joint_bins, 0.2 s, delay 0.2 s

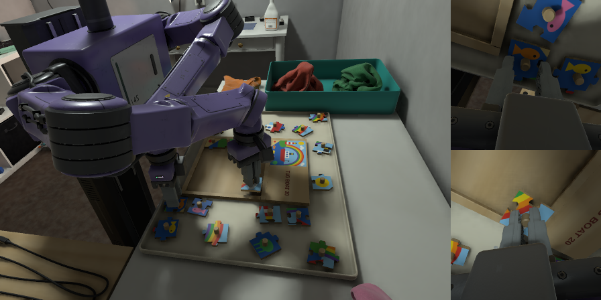R joints 103 35 66 112 -62 -84 -40, 434 -94 47, 0 0 -100, 66 75 0, 11. L joints 105 -21 71 93 -54 -78 145, 257 -185 39, 0 0 -100, 27 -96 0, 30. Torso joints 662. Base. Camera 575 -615 534, -29 76 -58, 95 29 -10

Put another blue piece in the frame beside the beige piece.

126 126 127 126 126 130 128 17 128 128 127 128 128 129 127 18 128 128 128 128
